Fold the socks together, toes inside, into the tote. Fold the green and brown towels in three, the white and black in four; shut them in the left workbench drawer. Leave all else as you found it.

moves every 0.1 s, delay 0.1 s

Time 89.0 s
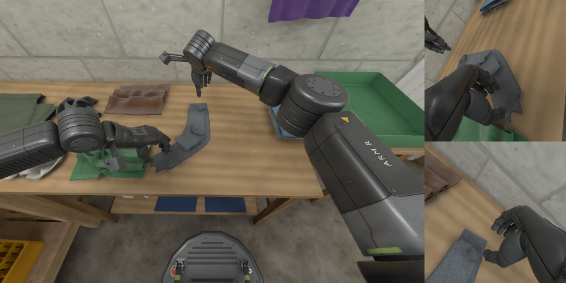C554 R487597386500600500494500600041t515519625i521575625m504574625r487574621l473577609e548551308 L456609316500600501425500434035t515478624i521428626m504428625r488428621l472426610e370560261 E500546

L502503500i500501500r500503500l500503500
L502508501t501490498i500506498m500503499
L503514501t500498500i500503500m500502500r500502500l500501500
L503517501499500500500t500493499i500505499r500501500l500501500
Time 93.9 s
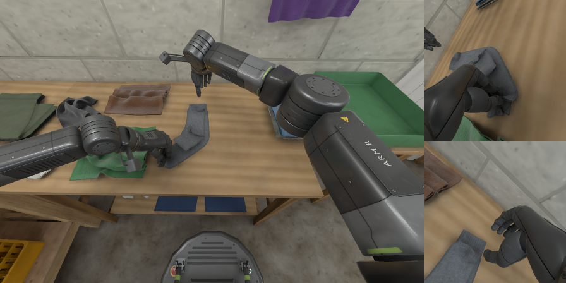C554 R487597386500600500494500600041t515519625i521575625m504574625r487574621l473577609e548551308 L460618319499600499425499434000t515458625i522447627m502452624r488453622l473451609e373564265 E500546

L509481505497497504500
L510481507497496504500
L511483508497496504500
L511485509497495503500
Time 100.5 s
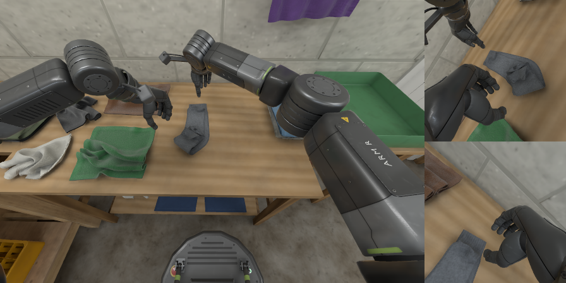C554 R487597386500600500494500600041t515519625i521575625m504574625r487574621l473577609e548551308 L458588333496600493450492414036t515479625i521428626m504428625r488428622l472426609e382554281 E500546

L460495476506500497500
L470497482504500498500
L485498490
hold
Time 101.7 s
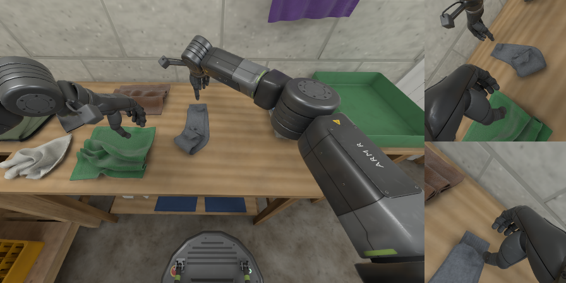C554 R485602387500600500494500600050t515514625i521579625m504579625r487579621l473582609e545553307 L443587325500600500450500413036t515479625i521428626m504428625r488428622l472426609e369554259 E500546

R494524501
R498524500
R500525499
R501519499
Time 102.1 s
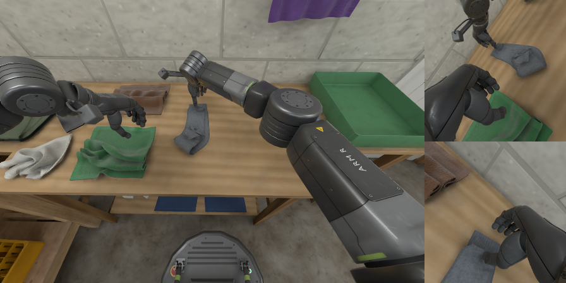C554 R482611388500600499495501600050t515514625i521579625m504579625r487579621l473582609e539558306 L443587325500600500450500413036t515479625i521428626m504428625r488428622l472426609e369554259 E500546

R500515499
hold
hold
hold
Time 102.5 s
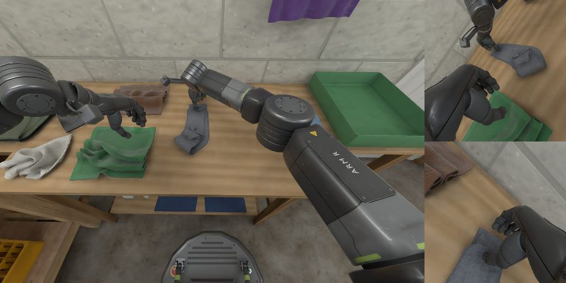C554 R482617388500600500495500600050t515514625i521579625m504579625r487579621l473582609e538561305 L443587325500600500450500413036t515479625i521428626m504428625r488428622l472426609e369554259 E500546

hold
R502499499
R501501499
R501502498
R501503498
R502503499
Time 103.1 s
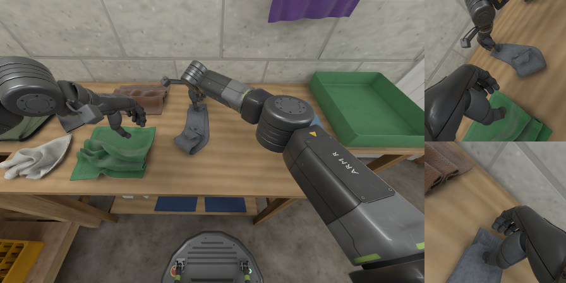C554 R482617388500600500495500600050t515514625i521579625m504579625r487579621l473582609e538561305 L443587325500600500450500413036t515479625i521428626m504428625r488428622l472426609e369554259 E500546

R501503499
R501503499
R501504499t499500500
hold
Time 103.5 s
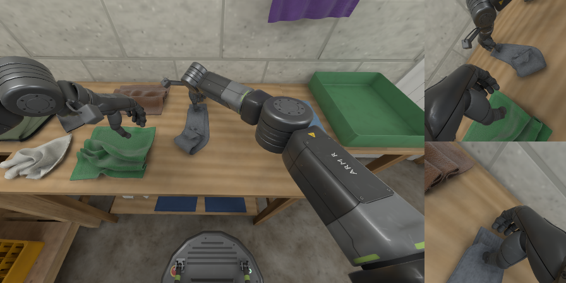C554 R482619388500600500495500600050t515514625i521579625m504579625r487579621l473582609e537562305 L443587325500600500450500413036t515479625i521428626m504428625r488428622l472426609e369554259 E500546

hold
hold
R501503498t500505500i500495500m500495500r500495500l500494500
hold
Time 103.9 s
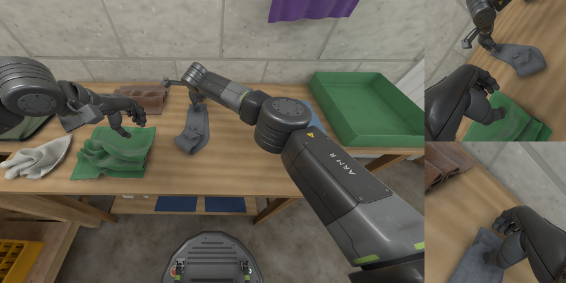C554 R482619388500600499495501600050t515514624i521579625m504579625r487579621l473582609e537562305 L443587325500600500450500413036t515479625i521428626m504428625r488428622l472426609e369554259 E500546

R502503497m500495500l500494500
R502503497t501505500i500496500m500495500r500496500l500494500
R502502497i500496500m500495500r500496500l500494500
R502502497t500504500i500496500m500495500r500496500l500495500
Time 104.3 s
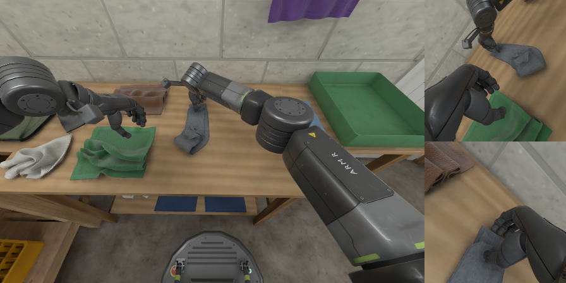C554 R482619388500600499495501600040t515517624i521573625m504573625r487573621l473573609e538562306 L443587325500600500450500413036t515479625i521428626m504428625r488428622l472426609e369554259 E500546

Rt500505500i500496500m500495500r500496500l500495500
R502502497t500505500i500496500m500495500r500496500l500495500
Rt500505500i500496500m500495500r500496500l500495500
R502502497t500505500i500496500m500495500r500496500l500495500
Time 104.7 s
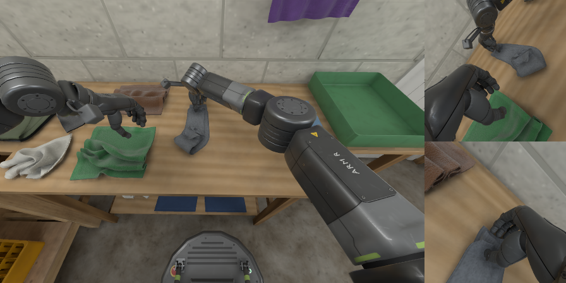C554 R482619387500600499495501600032t515521624i521568625m504566625r487568621l472567609e539562306 L443587325500600500450500413036t515479625i521428626m504428625r488428622l472426609e369554259 E500546

Rt500505500i500496500m500495500r500496500l500496500
R502503497t500506500i500496500m500495500r500496500l500496500
Rt500506500i500496500m500495500r500496500l500496500
R502502497t500507500i500496500m500495500r500496500l500496500
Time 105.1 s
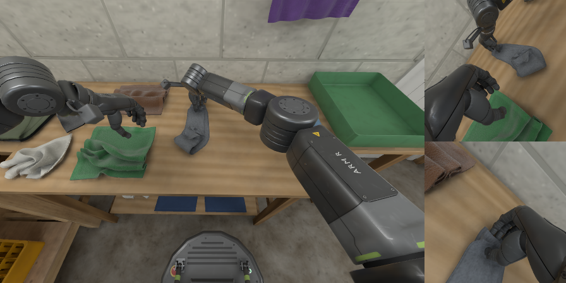C554 R482619386500600499495501600023t515524625i521563625m504561626r487563621l472562609e540562306 L443587325500600500450500413036t515479625i521428626m504428625r488428622l472426609e369554259 E500546

Rt500507500i500496500m500494500r500496500l500496500
R502503498t500508499i500496500m500494499r500496500l500496500
R501503497t500508499i500495500m500494499r500496500l500495500
Rt500503499i500495500m500494499r500496500l500495500
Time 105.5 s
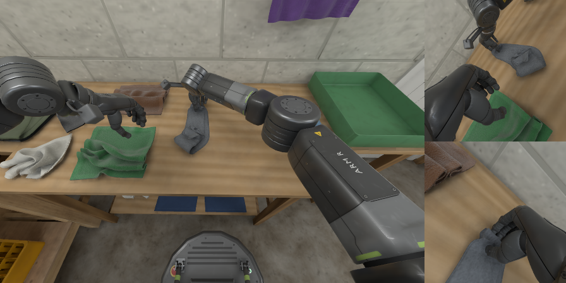C554 R482618385500600499495501600013t515528625i521558625m504554625r487559621l472557609e541562306 L443587326500600500450500413036t515479625i521428626m504428625r488428622l472426609e369554259 E500546

R502502497i500495500m500495500r500496500l500495500
R502503497i500495500m500495500r500496500l500495500
Ri500494500m500496500r500495500
R502502496i500494499r500495500
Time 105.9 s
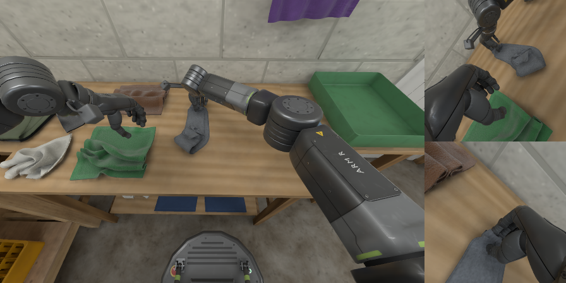C554 R482619385500600500495500600006t515530624i521553626m504549626r487554621l472550609e542562306 L443587325500600500450500413036t515479625i521428626m504428625r488428622l472426609e369554259 E500546

Rt500501500i500496499m500499499r500494500
Rt502516496i499492496m501495497
Rt503530489i498484493m501491495
Rt505540481i498479489m501487493
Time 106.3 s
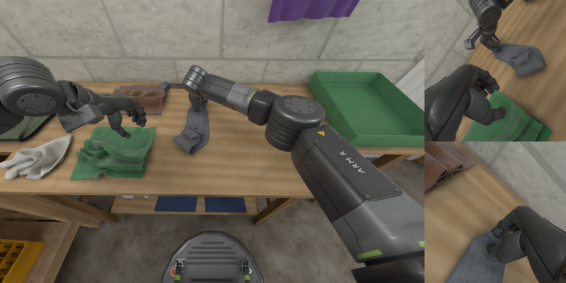C554 R482619384500600500495500600003t515532624i521550625m504549626r487548622l472549609e543562307 L443587325500600500450500413036t515479625i521428626m504428625r488428622l472426609e369554259 E500546

hold
Rt505539480i496478489
Rt505539480
R501499499t505539480i497477488
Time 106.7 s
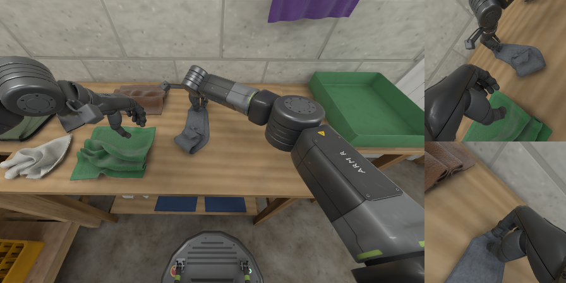C554 R482619384500600500495500600001t515534624i521550626m506549626r487547621l472549609e543562307 L443587325500600500450500413036t515479625i521428626m504428625r488428622l472426609e369554259 E500546

R501497498501500500500
R501494497502500500500t505540480i496476488
R501489495503500500500
R501484492503500501500
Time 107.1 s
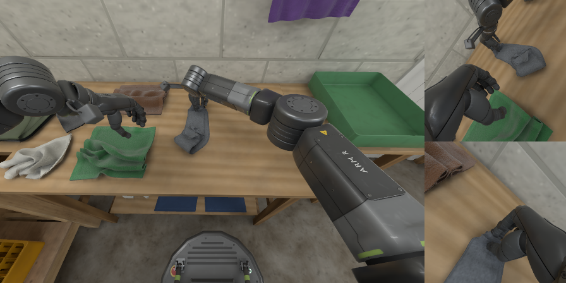C554 R483617383500600501495499600001t515534624i522550626m506550627r487547621l472549609e544561307 L443587325500600500450500413036t515479625i521428626m504428625r488428622l472426609e369554259 E500546

R501481490504500501500t505540479
R501481489505500500500
R501483489505500500500
R501485487505500500500
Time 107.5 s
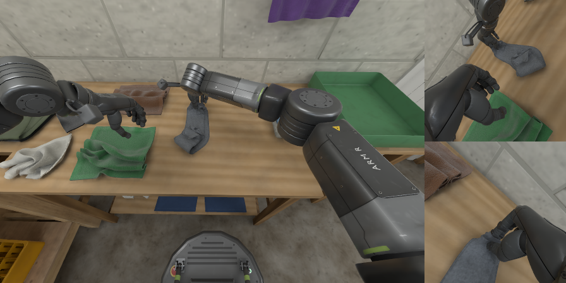C554 R482611380500600507495493600001t515535624i522550625m506550627r487547621l472549609e550558308 L443587325500600500450500413036t515479625i521428626m504428625r488428622l472426609e369554259 E500546

R501486485506501501500
R501487483506501501500
R501489481506501500500
R501489480506500500500
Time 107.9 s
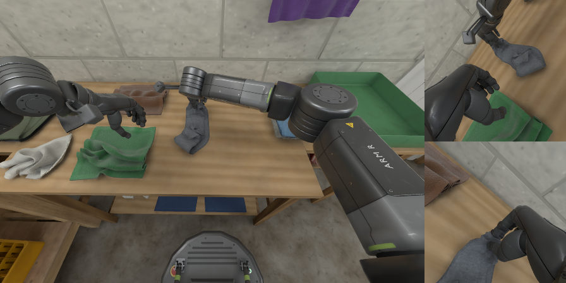C554 R482606375499599515496485599001t515535624i522550625m506550627r487547621l472549609e555556308 L443587325500600500450500413036t515479625i521428626m504428625r488428622l472426609e369554259 E500546

R501491482505500500500
R501493486504500500500
R501497491
hold
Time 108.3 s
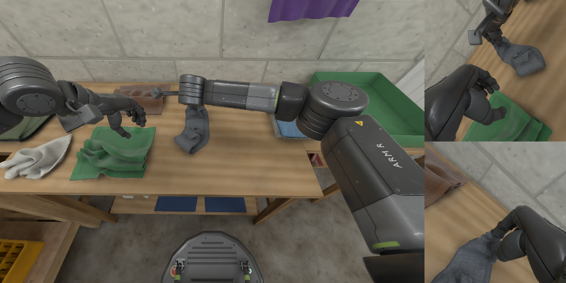C554 R482603369499598521497479598000t515535624i522550626m506551627r487547621l472549609e559555308 L443587325500600500450500413036t515479625i521428626m504428625r488428622l472426609e369554259 E500546

R501499499
hold
hold
hold
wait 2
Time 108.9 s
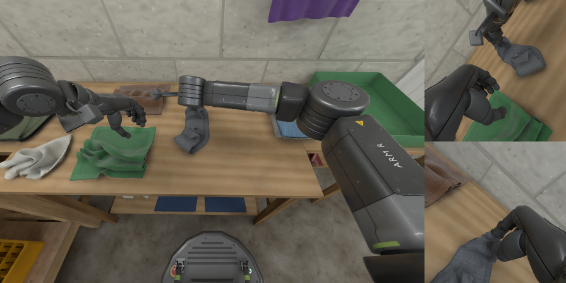C554 R482603369500598521496479598000t515535624i522550626m506551627r487547621l472549609e559555308 L443587325500600500450500413036t515479625i521428626m504428625r488428622l472426609e369554259 E500546

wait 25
Ri496475487
hold
hold
hold
hold
R501497494502501501500
R500495489504501501500
R500494483507501500500
R500495480508501500500
R500496477509502500500
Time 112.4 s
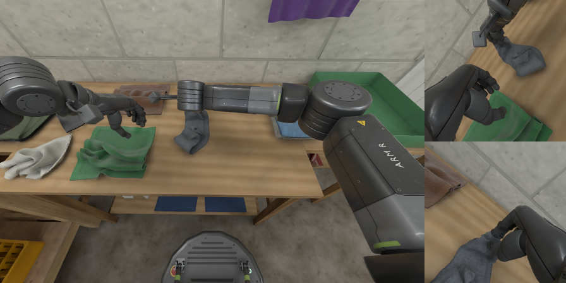C554 R482602366499597526498474597000t515535624i522550626m506551627r487547621l472549609e560554308 L443587325500600500450500413036t515479625i521428626m504428625r488428622l472426609e369554259 E500546

R500498477509502501500
R500499478510502500500
R499500479509502500500
R499502479508502500500
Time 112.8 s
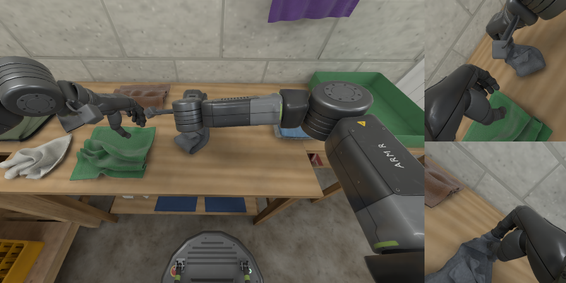C554 R482601358499593538500462593000t515535624i522550626m506551627r487547621l472549609e561555308 L443587325500600500450500413036t515479625i521428626m504428625r488428622l472426609e369554259 E500546

R499504480508503500500e489495501
R499507480508503500500e485490501
R498509481508503500500e481488501
R499512481507503499500e480494500
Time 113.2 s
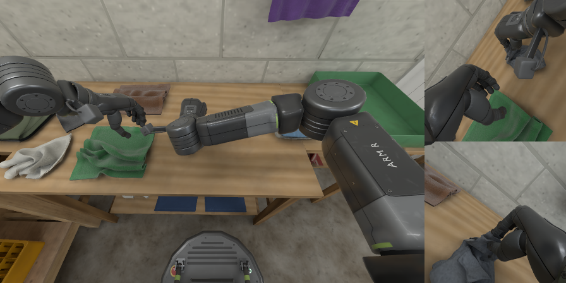C554 R481603351501588548503452588000t515536624i522551626m506551627r487547621l472549609e557554308 L443587325500600500450500413036t515479625i521428626m504428625r488428622l472426609e369554259 E500546

R499514482507503499500e480501499
R499512485506502500500
R500509489504502500500m500484491
R500505494
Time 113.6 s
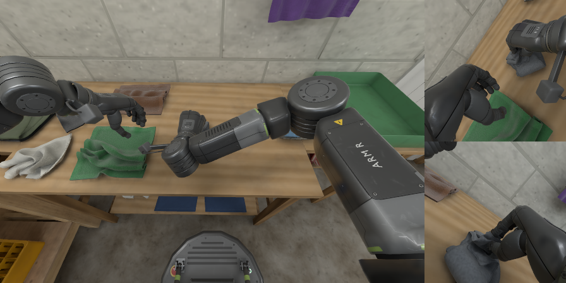C554 R481608345503583556506444583000t515536624i522551626m506551628r487547621l472549609e551553308 L443587325500600500450500413036t515479625i521428626m504428625r488428622l472426609e369554259 E500546

hold
hold
R501499499
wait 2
R501499498t506537481i496476488m503486492
R501500498t504525489i498487494m502496495r500507501l498506501e501506500
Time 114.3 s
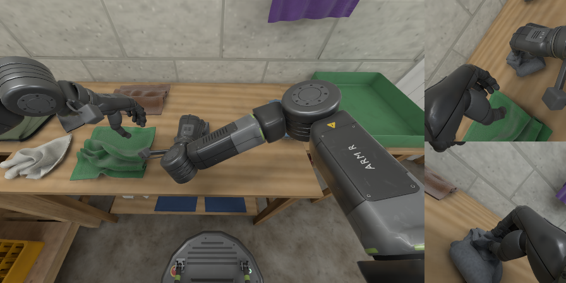C554 R480609344504582557506443582000t515536624i522551626m502550627r487547621l472549609e549555308 L443587325500600500450500413036t515479625i521428626m504428625r488428622l472426609e369554259 E500546

R501500497t501502498i499507499m501511498r499518502l499516501
R501500497t500487500i499518500m500517499r500525502l500523500
R501500497t500483502i499519500m501520500r500518500
R500500496t500482502i500518499m501514500r501510498
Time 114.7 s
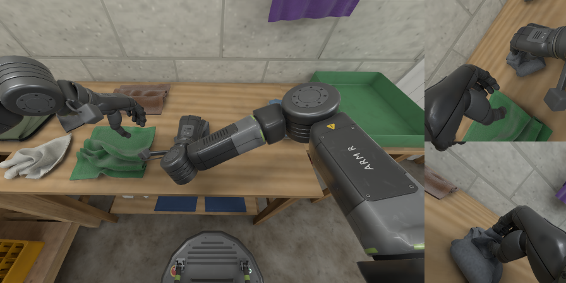C554 R480609343504582557506443582015t515532623i521562626m504563626r487567623l471567610e550556308 L443587325500600500450500413036t515479625i521428626m504428625r488428622l472426609e369554259 E500546

R500500496t500493501i500507499m500506499l501504500
R500500497t500499500i500501499l501502500
R501500497
R501500497
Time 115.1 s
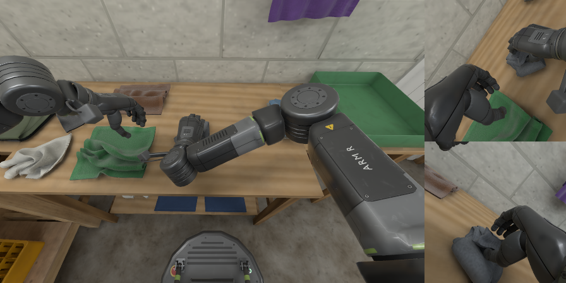C554 R480610342504582557506443582036t515521625i521573625m504572625r487572621l472574609e549556308 L443587325500600500450500413036t515479625i521428626m504428625r488428622l472426609e369554259 E500546

R501500497
R501500497
hold
hold
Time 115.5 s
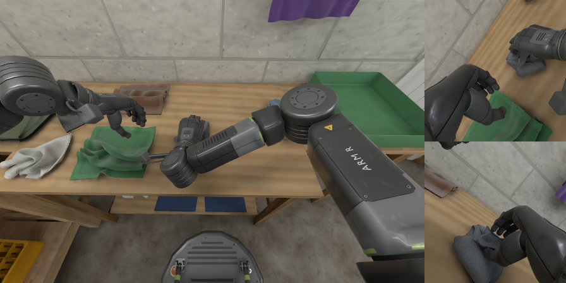C554 R480611341504582557506443582036t515521625i521572625m504572625r488573621l472574609e549557308 L443587325500600500450500413036t515479625i521428626m504428625r488428622l472426609e369554259 E500546

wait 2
R501494492
R500489485499500500500e500499500
R500482480497499500500
R501478482495499500500
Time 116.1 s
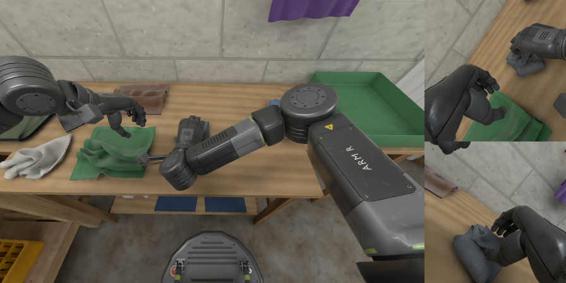C554 R480609338504582557506443582036t515521625i521572625m504572625r488573621l472574609e549556308 L443587325500600500450500413036t515479625i521428626m504428625r488428622l472426609e369554259 E500546

R505476489491496500500e513477502
R509477497487494499500e521467501
R515477502485493499500e531461500
R519476502484492499500e537466497
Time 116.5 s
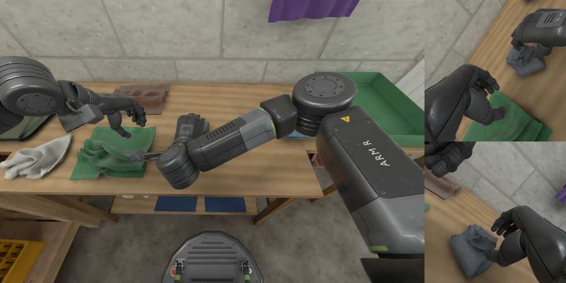C554 R481601334502588547502453588036t515521625i521572625m504572625r488573621l472574609e554549308 L443587325500600500450500413036t515479625i521428626m504428625r488428622l472426609e369554259 E500546

R525477502484492499500
R530477503484492499500
R535479503484492499500
R537480504484493500500
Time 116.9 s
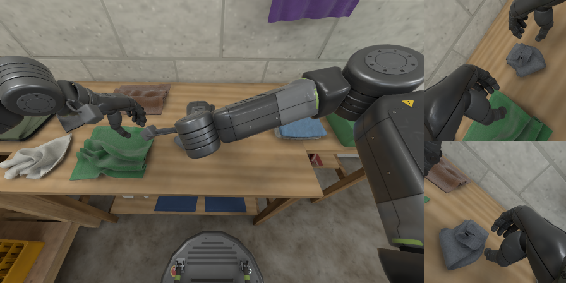C554 R490593334500596528492472596036t515521625i521572625m504572625r488573621l472574609e569538306 L443587325500600500450500413036t515479625i521428626m504428625r488428622l472426609e369554259 E500546

R532484503487494500500
R525488502491495500500
R514493501495497500500
hold
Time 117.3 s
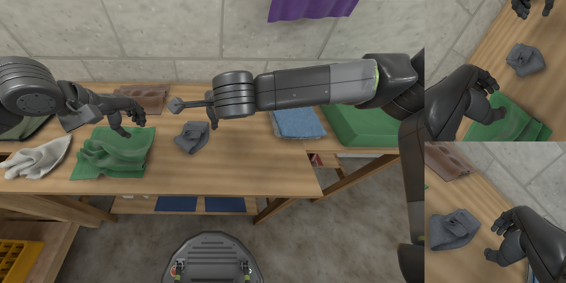C554 R501587335498599510484489598036t515521625i521572625m504572625r488573621l472574609e586535301 L443587325500600500450500413036t515479625i521428626m504428625r488428622l472426609e368554259 E500546

hold
hold
hold
hold
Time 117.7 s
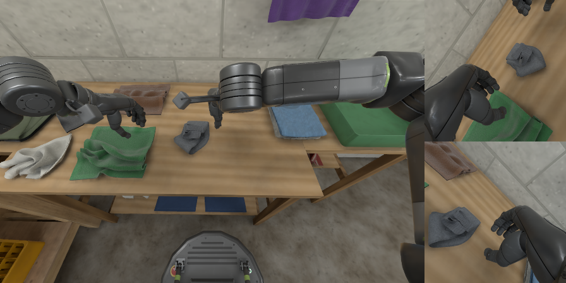C554 R503587335498600509483491598036t515521625i521572625m504572625r488573621l472574609e588534300 L443587325500600500450500413036t515479625i521428626m504428625r488428622l472426609e368554259 E500546

R502500499
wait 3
R495499507498501500500
R488500516495502499500
R480501527492504499500
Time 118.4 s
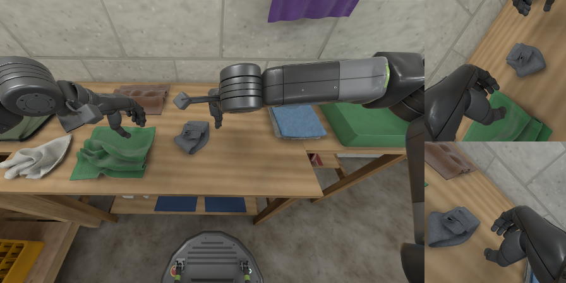C554 R502587336498600508483492598036t515521625i521572625m504572625r488573621l472574609e587535301 L443587325500600500450500413036t515479625i521428626m504428625r488428622l472426609e368554259 E500546

R476502531490505499500
R475503533489505499500
R476504531489505499500
R478506528489505499500
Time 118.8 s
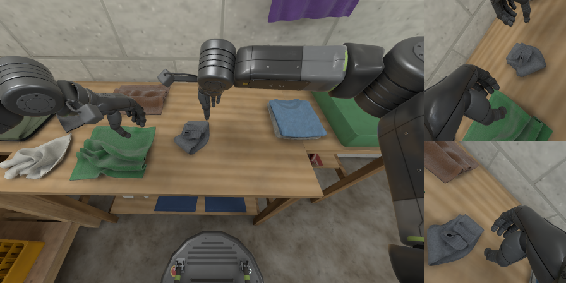C554 R494588347500600495489505599036t515521625i521572625m504572625r488573621l472574609e575535305 L443587325500600500450500413036t515479625i521428626m504428625r488428622l472426609e369554259 E500546

R480508525489505499500
R482509522489505499500
R484510520489505499500
R487512515490505500500
